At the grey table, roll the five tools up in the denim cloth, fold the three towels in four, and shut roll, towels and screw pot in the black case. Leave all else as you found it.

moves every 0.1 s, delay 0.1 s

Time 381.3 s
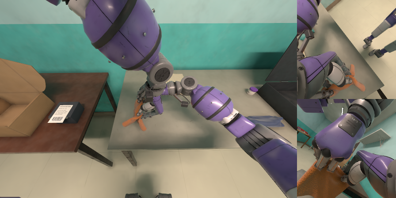C549 R492591326431572500428431500004t517532625i523552626m509551627r488547622e586580271 L495591305432573499427432500002t515469625i522451625m506452625r487452622e464485287 E500549

Rm496487493
R499500500500500501500 L500500499
hold
hold
L500500500
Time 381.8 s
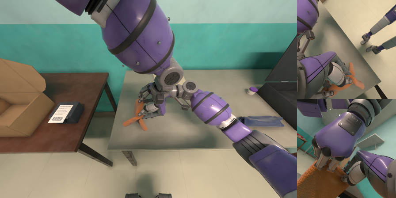C549 R493592326425566500434425500003t517533625i523553626m501549626r488547622e585583269 L496592305426568500432426500002t515469625i522452625m506452625r487452622e468488288 E500549

hold
hold
hold
hold
hold
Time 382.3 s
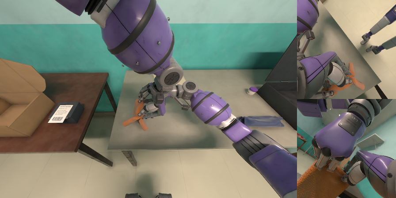C549 R493592326425566500434425500003t517533625i523553626m502549626r488547622e585583269 L496592305427568500432427500002t515469625i522452625m506452625r487452622e468487288 E500549

hold
hold
hold
hold
hold
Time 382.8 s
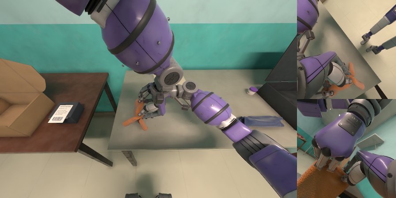C549 R493592326425566500434425500003t517533625i523553626m502549626r488547622e585583269 L496592305427568500432427500002t515469625i522452625m506452625r487452622e468487288 E500549

R503507500 L503507500e500508505
R506514500 L506514500e500516510
R507516500 L507515500e500519511
R508514501 L508513500e500518510
R509511500 L509511499e501516508
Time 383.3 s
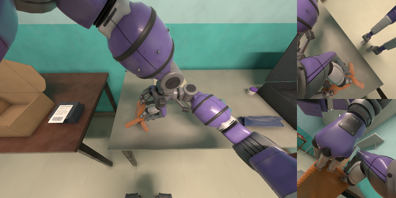C549 R495596326425566500434425500003t517533625i523553626m502549626r488547622e585584267 L498596305426568500432426500002t515469625i522452625m506452625r487452622e468493291 E500549

R510507500 L511507500500500500500e503512505
R513506500 L513506500e506512504
R514504501 L514504500
R515503500 L515503499
R516502500 L516502500
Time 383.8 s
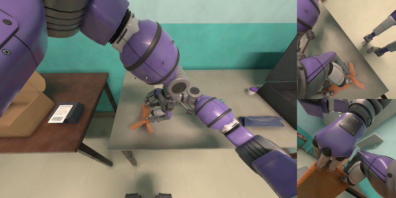C549 R501600326425566500434425500003t517533625i523553626m502549626r488547622e587585265 L504600305426568500432426500002t515469625i522452625m506452625r487452622e470500294 E500549

R516502500 L516502500
R516503501 L516503499
R516504500 L516503500
R516504500500500499500 L515503500
R514505500500500497500 L514504500500500498500
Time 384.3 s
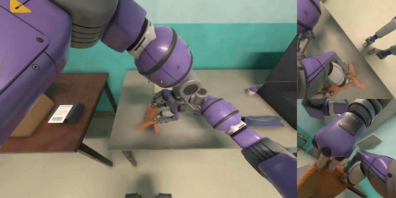C549 R510602326425566500434425500003t517533625i523553626m502549626r488547622e590584263 L513602305426568500432426500002t515469625i522452625m506452625r487453622e477504294 E500549

R513505500500500496500 L513506500500500496500
R512506501500500496500e508493500 L512507500500500495500
R512508501500500496500 L512508500500500495500
R513509500500500495500 L513509500500500495500
R512509500500500495500 L513509499500500495500
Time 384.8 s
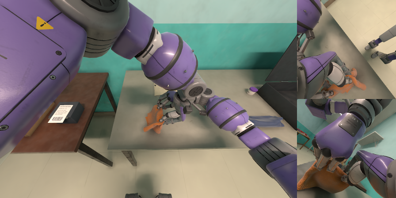C549 R517605326429571500429429500003t517533625i523553626m502549626r488547622e594582262 L520605305431572499428431500002t515469625i522451625m506452625r487453622e480508294 E500549

R512509500500500495500 L512509499500500495500
R512510500500500495500 L511509500500500495500
R511510501500500494500 L511509500501500494500
R511510501500500493500 L510510500501500493500
R511510500500500492500 L510511500500500492500
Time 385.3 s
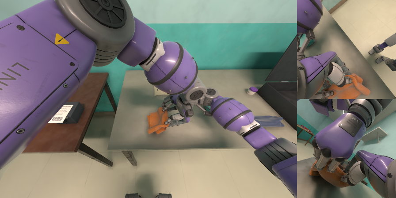C549 R524611326437577500423437500003t517533625i522552626m502549626r488547622e596580262 L527611305438579500421438500002t515469625i522451625m506451625r487453622e481512295 E500549

R510510500500500492500 L510511500500500492500e499504501
R510510500500499492500 L510511500500500492500e501505501
R510511500500500492500 L510510500500500493500e499505501
R509510500500500492500 L509509500500500493500e497506502
R508507501500500493500 L508507500500500492500e497504502
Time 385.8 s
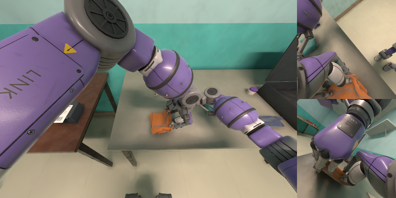C549 R530617326449586500414449500003t517532625i522552626m502549626r488547622e599577262 L533617305450587500413450500002t515468625i522451625m506451625r487452622e481515296 E500549

R508508500500500493500 L507508499500500492500
R507507500500500493500 L507508500500500493500
R507506500500500493500 L506507500500500494500
R506506500500500493500 L506506500500500493500
R506506501500500493500 L505505500500500493500
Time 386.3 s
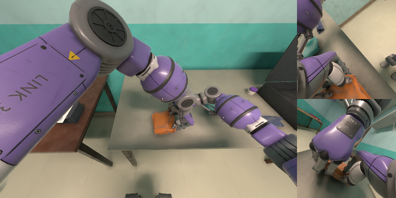C549 R535621326460592500408460500003t517532625i522551626m502548626r488547622e600575262 L538621305462592500408462500002t515468625i522450625m506451626r487452622e479519297 E500549

R505505501501500494500 L504505500500500494500
R503503500 L503503499500499496500
R501501500500500499500
hold
hold
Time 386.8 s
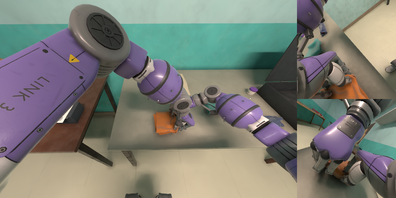C549 R537623326468595500405468500003t517532625i522551626m502548626r488547622e601574263 L540623305470595500405470499002t515468625i522450626m506450626r487452622e477520298 E500549

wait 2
Rt502531487i497481491m503492495r500501500 L500500500t503470488i497517492m499509495r500500499
R500499500t500520493i498492496m502500498r500504500 Lt502481494i498506497m499500498r500493500
R500498500t499503498i499508499m500512500r500514501 L500498500t500498498i499490500m498489499r500485500
R500497500t498495499i500514499m500514500r500518500 L500497500t500506500i499485501m499487500r500483500
R500496500t498492500i499515499m501514499r500513500 L500496500t501509500i500483500m499486499
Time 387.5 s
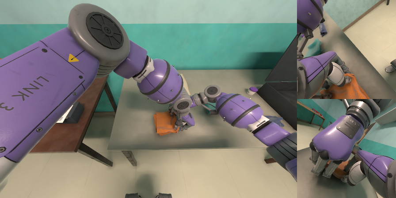C549 R537623326468595500405468500008t516533624i521557626m503556625r487556622e601574263 L540623305470595500405470499008t514466624i521444626m504443625r487442622e477520298 E500549

R500496500t499492500i500512499m501511499r500509500 L500496500t501509501i500488499m500490500r500494499
Rt500497500i500504500m500506500r500504500 L500497501t500503500i500496499m500495500
Ri500499500m500502500 Li500501499m500499500
Rm500499501 Lm500501500
Li500502500
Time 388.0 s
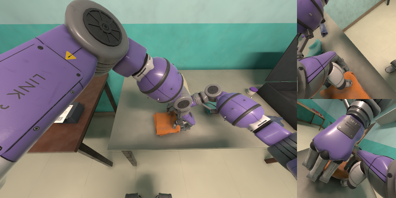C549 R537621326468595500405468500028t515525624i521569625m504568625r488568622e602573263 L540621305470595500405470499028t515474624i521431625m504432625r487433621e477519298 E500549

R500499500t500496500i500503500m500504500r500505500 L500499500t500503500i500497500m500497500r500496500
R500494500t500491501i500509501m500510500r500510500 L500494500t500509500i500491500m500491500r500490500
R500489500t500489501i500511501m500511500r500511500 L500489500t500511500i500489500m500489500r500488500
R500487500t500492500i500508500 L500488500
R500487500500500499500 L499487500
R500486501499504497500e508489500 L496485500500501496500
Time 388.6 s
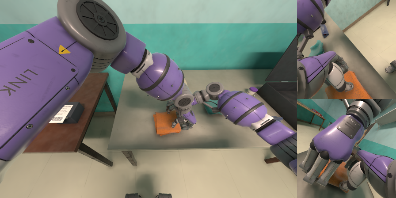C549 R537618326468595500405468500048t515515625i521578626m504578626r487579622e603572263 L540618305470595500405470499047t515484624i521422625m504422625r487421621e476516297 E500549

R502485502499508495500 L491484501500501492500
R506483506499512492500 L480482503500500490500
R508483509498514491500 L471481504500499488500
R509483512498515490500 L465482506500500487500
R508486513498515490500 L463485506500500488500
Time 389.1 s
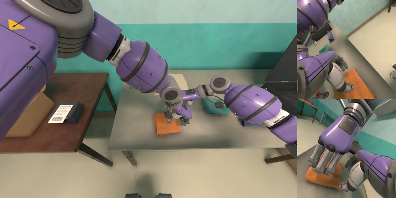C549 R540609329479598502404479516050t515514624i521579625m504579626r487580622e608565262 L533609306484599500401484499049t515485624i521421625m504421625r487420621e461508299 E500549

R505491512498515492500 L464490507499499490500
R502494512499516494500 L467493507499499492500
R499497512499517496500 L470496507500499495500
R497498512499517498500 L471496508500498497500
R495498512499517499500 L472497509500497498500
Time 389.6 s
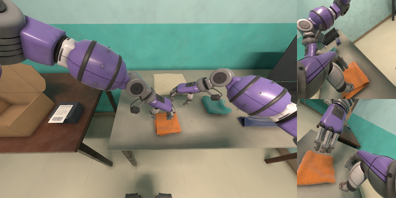C549 R543605336494600503411493545050t515514624i521579625m504579626r487580622e609561264 L515603310502600501400502498049t515485624i521421625m504421625r487420621e432512297 E500549

R494498512499518498500 L472498509500497498500e464515488
R492499512498518498500 L472498510500498498500
R489500513498517498500 L472498511500498498500
R488500514499518498500 L472499513500497498500
R487499513499517498500 L474499512499497498500
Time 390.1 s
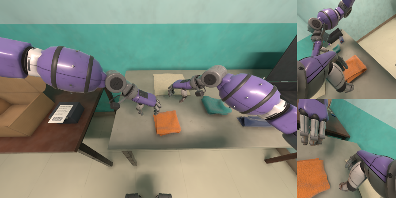C549 R539604342498600501430497571050t515514624i521579625m504579626r487580622e605562269 L500602315506600501400506494049t515485624i521421625m504421625r487420621e413519290 E500549

R491499507500510499500 L484500506
R497500502 L495500502500500499500
hold
hold
hold
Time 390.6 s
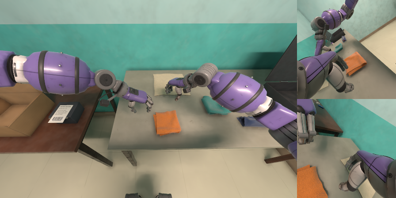C549 R535604346499600501443499582050t515514624i521579625m504579626r487580622e601563272 L493601318509600501401509491049t515485624i521421625m504421625r487420621e406524286 E500549

L503499501500499499500
L509495504501498496500
L517489508502497491500e502503502
Re501497502 L524483513503495485500e502505502
L529476520504492482500e502507502
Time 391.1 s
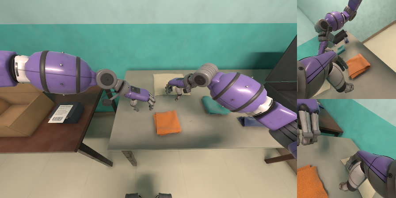C549 R535604346499600501442499582050t515514624i521579625m504579626r487580622e601563272 L497599320516599502402516489049t515485624i521421625m504421625r487420621e407524287 E500549

L530470528505488479500e502509502
L527468535506483478500e503512503
L522465544507478478500
L512466550506474479500e504515503
L500471555504469482500e504518502
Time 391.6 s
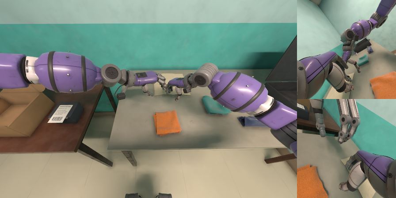C549 R535604346499600501442499582050t515514624i521579625m504579626r487580622e602562272 L513582337548585521421552468050t515485624i521421625m504421625r487420621e409528288 E500549

L486482557501465488500e504519502
L473495553497464493500e505519502
L464509544492464498500e504519501
L460519533488466503500e505518501
L459531519483470507500e506518501
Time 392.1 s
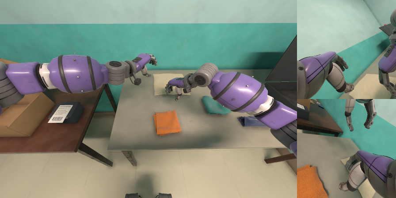C549 R535604346499600501442499582050t515514624i521579625m504579626r487580622e602562272 L503574367540577549465562430050t515485624i521421625m504421625r487420621e411537290 E500549

L461536505479475509500e504516500
L465538493476480509500e504515500
L472536484476485509500e505513500
L478531480478489509500e504510500
L484524480481493507500e503508500
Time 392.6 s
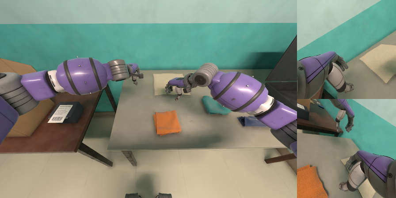C549 R535603346499600501442499582050t515514624i521579625m504579626r487580622e602562272 L483594367509596525494525403050t515485624i521421625m504421625r487420621e414546290 E500549

L489518481484496505500e502507499
L494510487490498503500
L497506493495499502500
hold
hold
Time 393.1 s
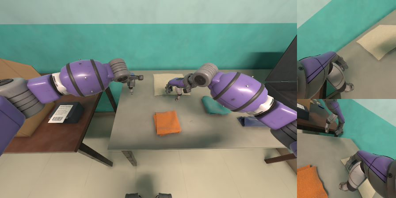C549 R535604346499600501442499582050t515514624i521579625m504579626r487580622e602563272 L477603358500600501500501400050t515485624i521421625m504421625r487420621e415549289 E500549

R496499505500507500500
R491499510500514500500
R488499512500516500500
R489499512500516500500
R490498511500516500500
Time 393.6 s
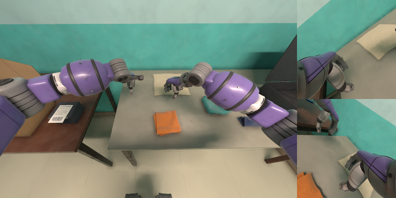C549 R532604349499600501456499590050t515514624i521579625m504579626r487580622e597564275 L477603358500600501501501400050t515485624i521421625m504421625r487420621e415548289 E500549

R489498511500516500500
R489499512500516500500
R489499512500516499500
R489499511501516499500
R490499510501515500500
